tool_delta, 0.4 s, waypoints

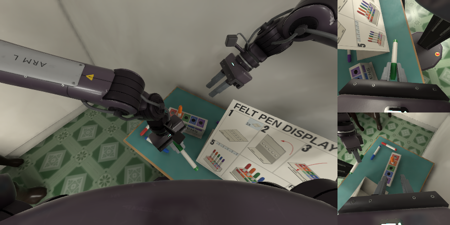R 162 305 330, -54 84 -1, -2 0 100, 38. L 38 417 145, 43 88 -19, -77 24 -59, 16. Base. Camera 535, 0 81 59, 100 0 0

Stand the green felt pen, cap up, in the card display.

R500500500 L482460460501471541484 B500500500
